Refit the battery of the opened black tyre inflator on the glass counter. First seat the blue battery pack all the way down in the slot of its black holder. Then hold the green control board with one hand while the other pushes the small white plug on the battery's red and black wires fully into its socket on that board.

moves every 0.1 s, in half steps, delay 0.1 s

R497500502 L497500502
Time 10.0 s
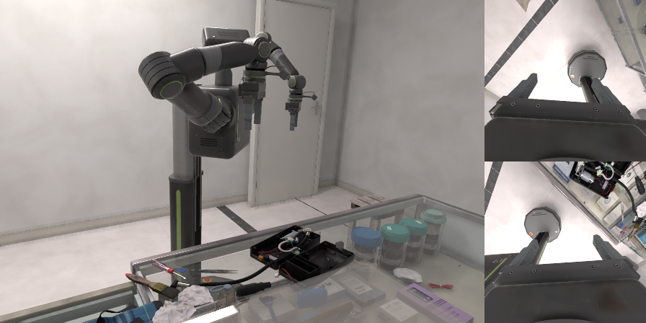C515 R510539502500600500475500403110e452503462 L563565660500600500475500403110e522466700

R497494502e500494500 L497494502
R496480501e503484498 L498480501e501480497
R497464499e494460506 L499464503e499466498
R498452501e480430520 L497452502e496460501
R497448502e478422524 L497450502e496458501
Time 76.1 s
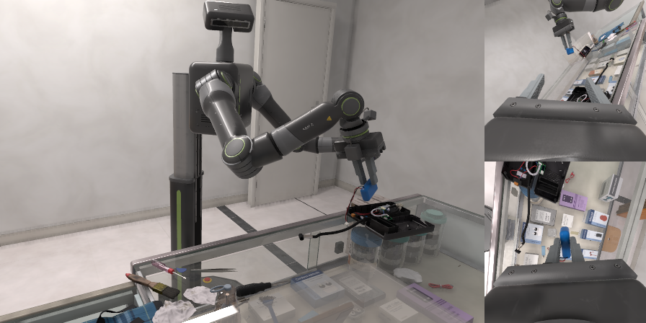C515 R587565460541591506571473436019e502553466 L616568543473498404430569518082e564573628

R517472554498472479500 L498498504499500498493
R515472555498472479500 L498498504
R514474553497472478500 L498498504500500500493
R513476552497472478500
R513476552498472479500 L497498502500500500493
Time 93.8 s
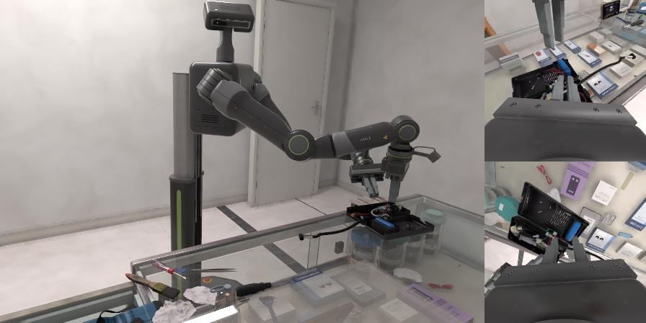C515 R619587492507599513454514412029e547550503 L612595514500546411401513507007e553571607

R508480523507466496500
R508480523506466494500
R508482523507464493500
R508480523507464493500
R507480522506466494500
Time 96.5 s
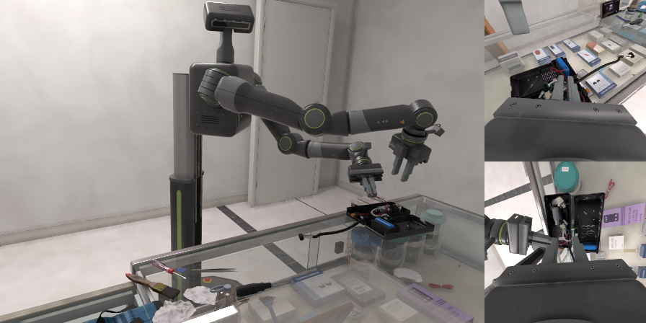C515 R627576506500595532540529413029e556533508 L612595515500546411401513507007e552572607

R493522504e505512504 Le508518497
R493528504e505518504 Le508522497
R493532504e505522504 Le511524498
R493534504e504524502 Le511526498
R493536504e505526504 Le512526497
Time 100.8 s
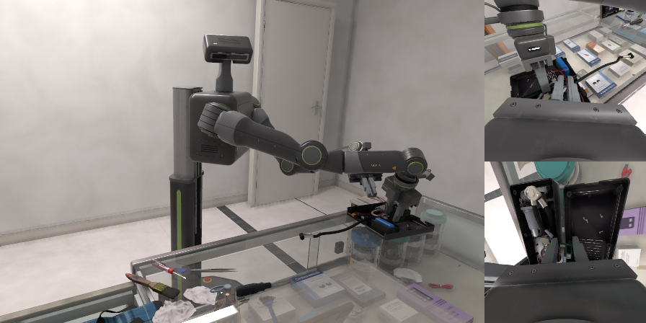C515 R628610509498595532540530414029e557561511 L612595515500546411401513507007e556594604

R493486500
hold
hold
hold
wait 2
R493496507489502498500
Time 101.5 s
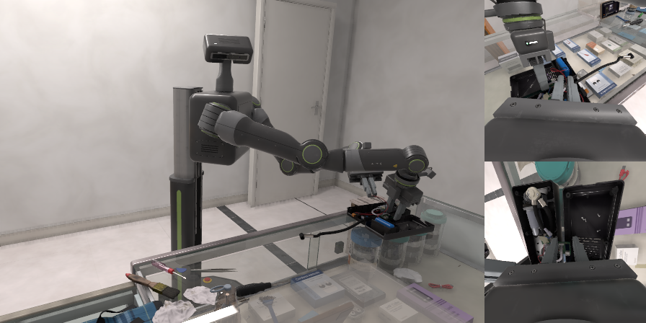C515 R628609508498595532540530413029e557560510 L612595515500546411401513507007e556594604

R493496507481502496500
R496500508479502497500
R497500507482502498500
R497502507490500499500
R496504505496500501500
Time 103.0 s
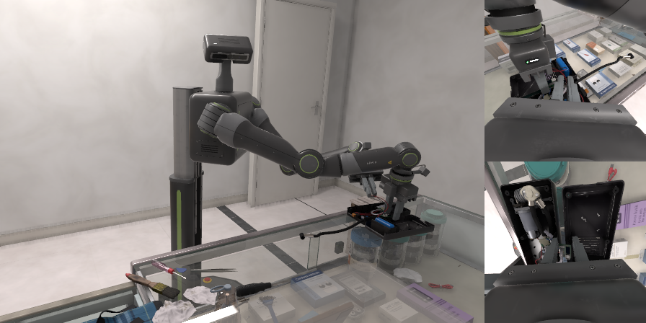C515 R628610509500599516539514409029e556568514 L612595515500546411401513507007e556594604

R497484502
hold
R496494501
hold
hold
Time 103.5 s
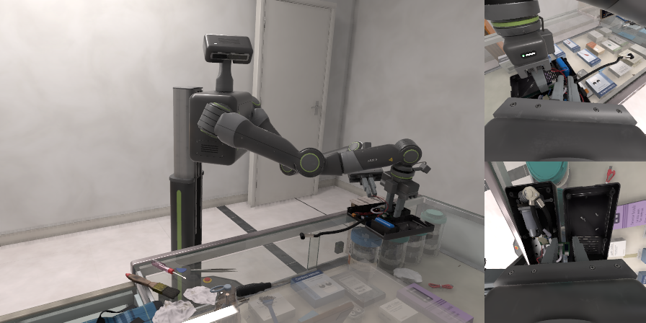C515 R628608509501599516539514409029e556567514 L612595515500546411401513507007e556594604

hold
hold
hold
R498498504
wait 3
R496498505502506503500
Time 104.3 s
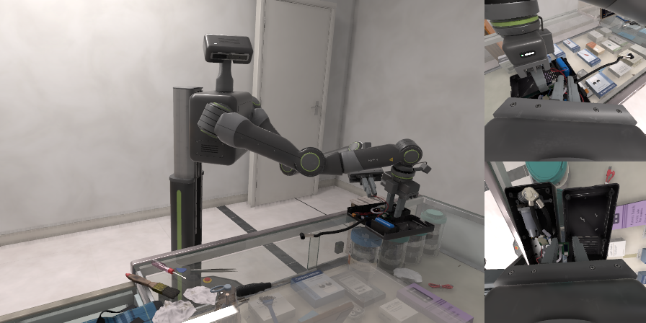C515 R628608509501599516539514409029e556567514 L612595515500546411401513507007e556594604

R496498508504510507500
R496498508503512508500
R494500509503512508500
R494500509503508505500
R493502504
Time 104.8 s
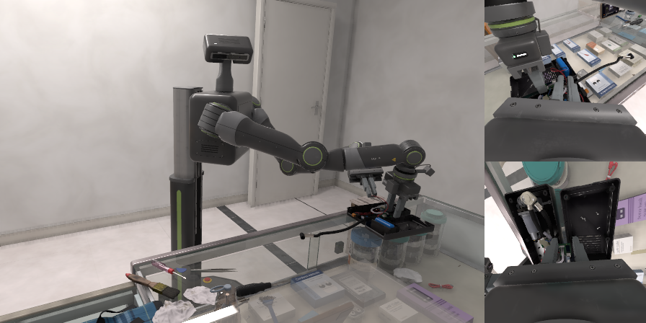C515 R629608510496598519530519406029e558561515 L612595515500546411401513507007e556594604

R493504504
R492506506
hold
hold
hold
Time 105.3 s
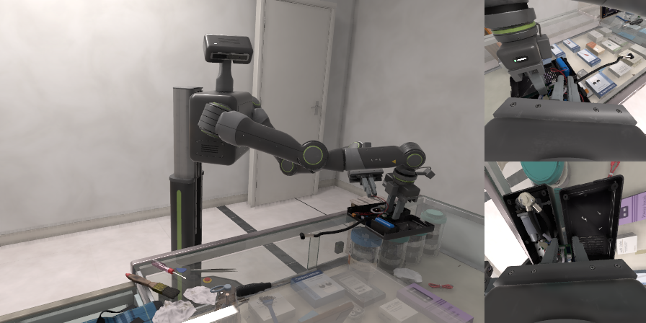C515 R628610510496598520529520406029e558562515 L612595515500546411401513507007e556594604

hold
hold
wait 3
R492498506
hold
R493498504
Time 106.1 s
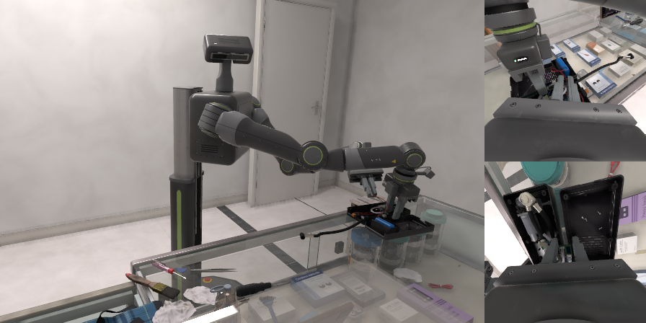C515 R628610510496598519529520406028e558562515 L612595515500546411401513507007e556594604

hold
hold
R490496507
R488496508
R490496507
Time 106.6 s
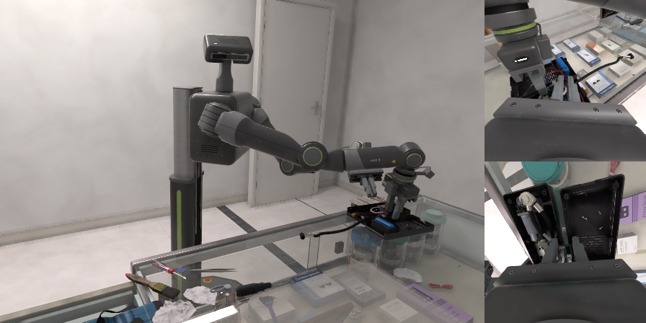C515 R628610511496598519529520406028e557564515 L612595515500546411401513507007e556595604

hold
hold
hold
hold
hold
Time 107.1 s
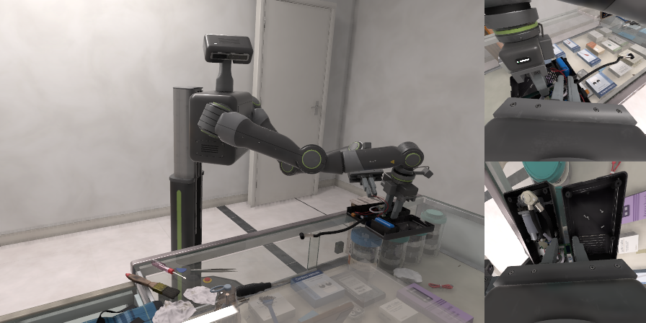C515 R627609511496598519529520406028e557565515 L612595515500546411401513507007e556595604

hold
R495496503
hold
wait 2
R494498502500512500503
R493498500500522500500
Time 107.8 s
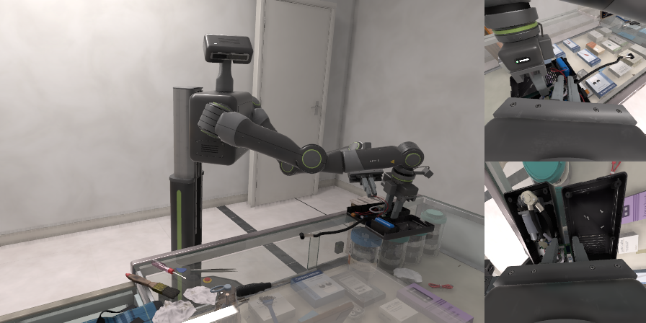C515 R627609511496598520528520406029e557565514 L612595515500546411401513507007e556594604

R490498499500524500500
R490496499500524500505
R492498498500526500500
R492498498500526500500
R492498498500524500500
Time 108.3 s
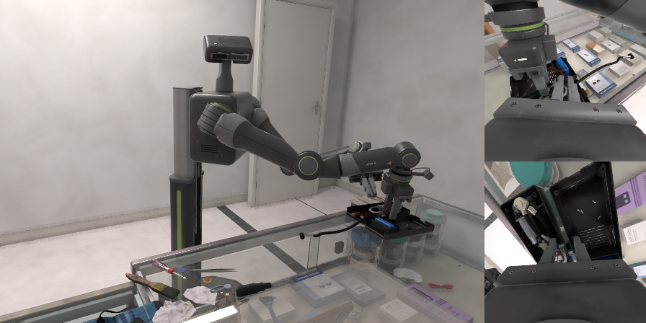C515 R626609510500598520507520402034e555570513 L612595515500546411401513507007e556594604

R493496500500522500500
R494498502500514500500
hold
hold
hold
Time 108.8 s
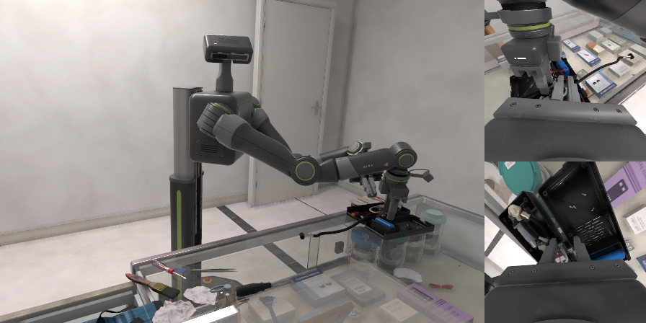C515 R625609509503598520491520402034e553574511 L612595515500546411401513507007e556594604

hold
R497496502
hold
R498496501
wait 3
R494498506
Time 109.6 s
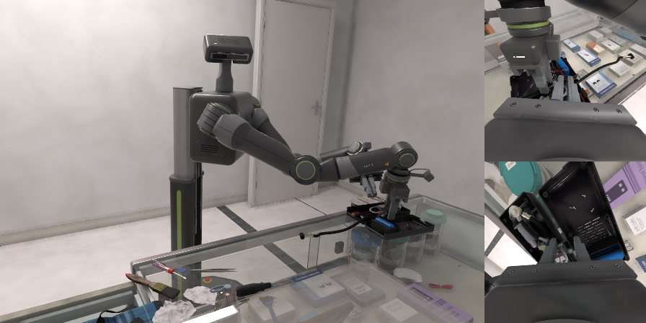C515 R626609509503598520492520402034e553573511 L612595515500546411401513507007e556594604

R494498509
R497502509
R497504507
R498506504
R498504504
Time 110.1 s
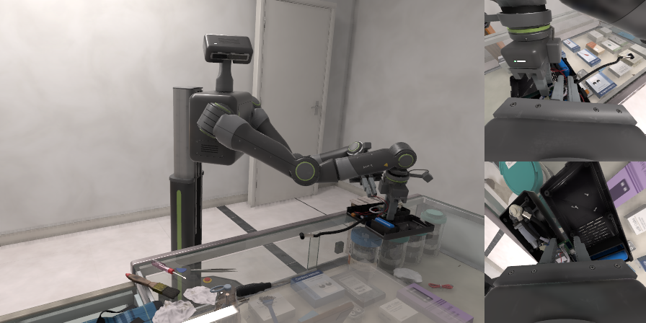C515 R625610510503598520492520402034e553574512 L612595515500546411401513507007e556594604

hold
R495500503
hold
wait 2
R497502502
hold
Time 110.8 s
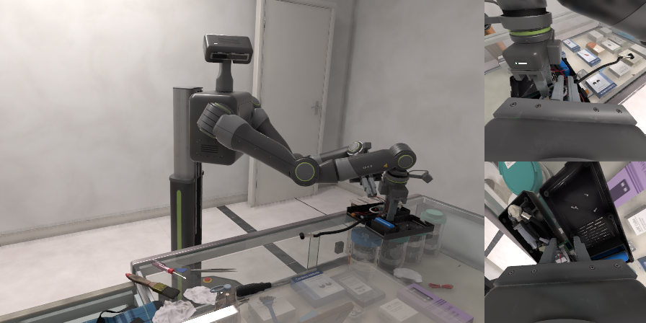C515 R625611510504598520492520402034e553574512 L612595515500546411401513507007e556594604

R496502501
hold
R496500498
R496496498
R495496496
R498496497
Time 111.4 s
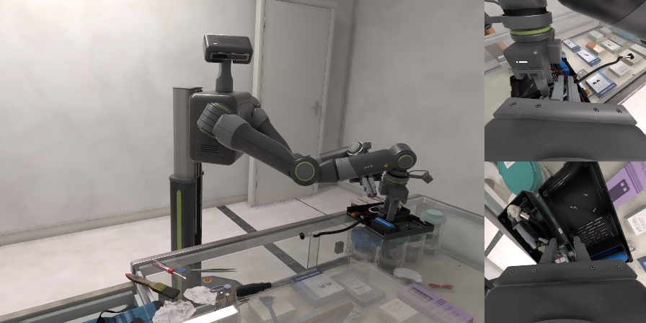C515 R625611510503598520492520402034e553574512 L612595515500546411401513507007e556594604

R496496498
R496494498
hold
hold
hold
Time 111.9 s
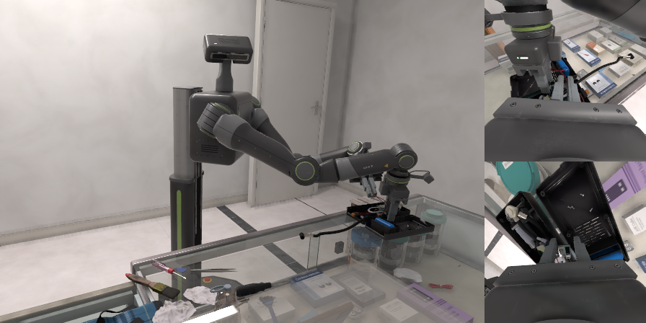C515 R625610508503598520492520402034e553573511 L612595515500546411401513507007e556594604

hold
hold
hold
hold
hold
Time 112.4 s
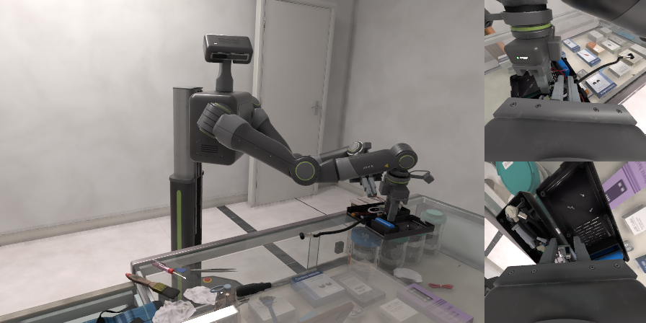C515 R625610508503598520492520402034e553573511 L612595515500546411401513507007e556594604

hold
R496500505500500500466
hold
R497498502
hold
hold
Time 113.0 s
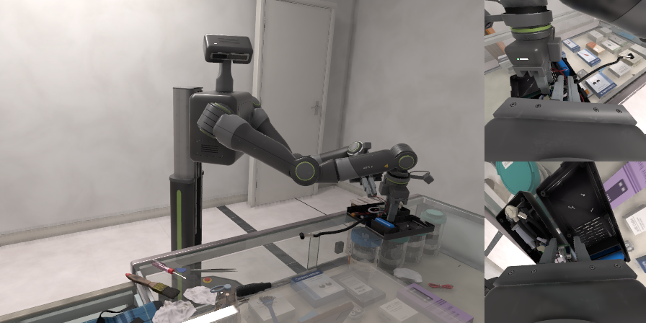C515 R625610509503598520492520402034e553574511 L612595515500546411401513507007e556594604

hold
hold
hold
R497498502502500499500 L502502492502504499500
R497498502503500498500 L505506482503508498500
R497498502505500497500 L506508479503510498500
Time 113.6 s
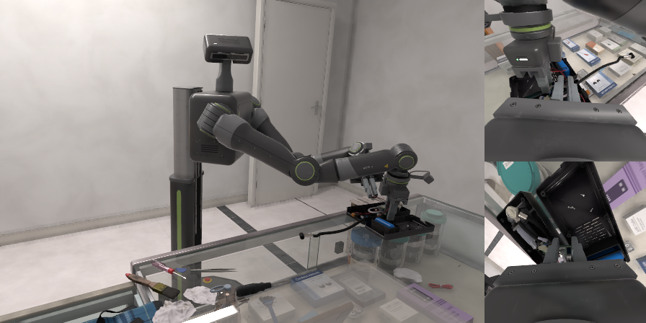C515 R625610508504598521492521403024e553574511 L613596513498547412401513509007e557593604

R497496502505502497500 L507508481502508499500
R497498502505502497500 L507508481502508499500
R495498503506500498500 L503510483502506499500
L502510489
L502510492499502498500
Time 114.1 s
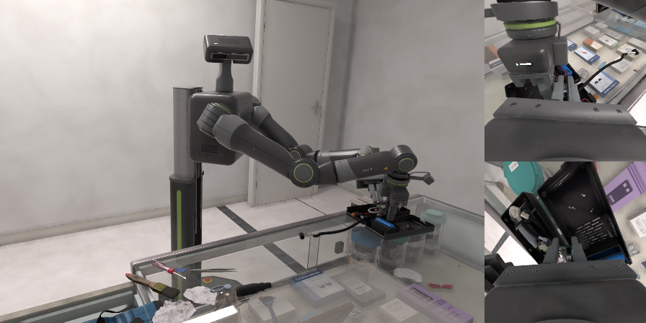C515 R625610508506596526492527404024e552575509 L615599507492549413402514517007e563584602

L500510493
L499510496
L500508500
L499506503
R498498504
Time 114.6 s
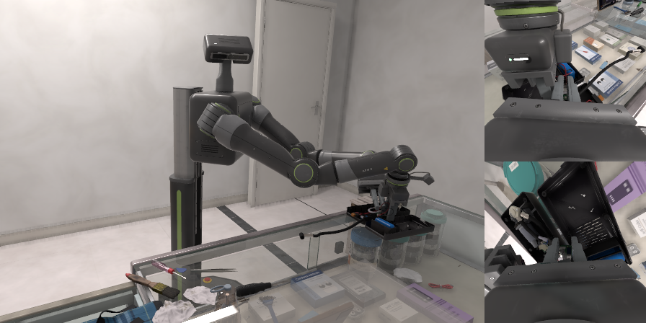C515 R625610508506596526492527404024e552575509 L616603505492548413403515517007e564581601

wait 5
R497498502
hold
hold
L496500505499498503500
L497502507499496506500
L497502507499496506500
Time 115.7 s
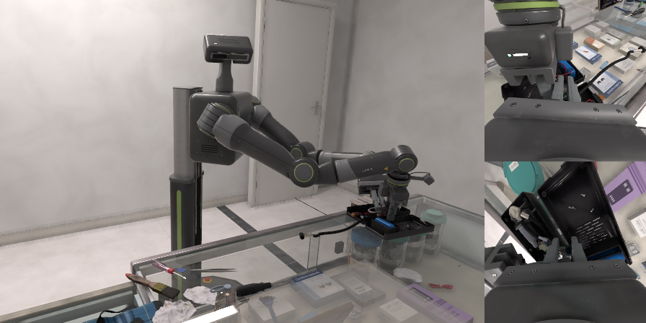C515 R625610508506596526492527404024e552574509 L616603505492548413402513516007e564581601

L496500505
L496502505
L494502506
hold
L495498503
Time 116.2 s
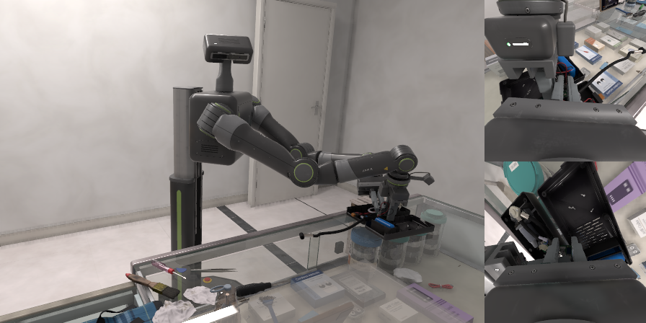C515 R625610508506596526492527404024e552574509 L616604506492548412402511515007e564582601

hold
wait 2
L497498502
hold
L495500503
hold
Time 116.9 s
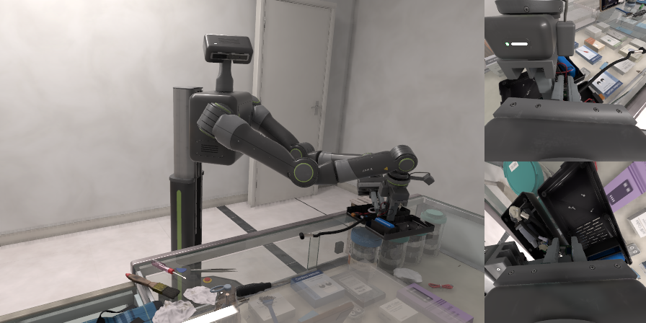C515 R625610508506596526492527404024e552574509 L616605505492548413402511515007e564582601

L495498503
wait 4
L496500505
L496504505
hold
hold
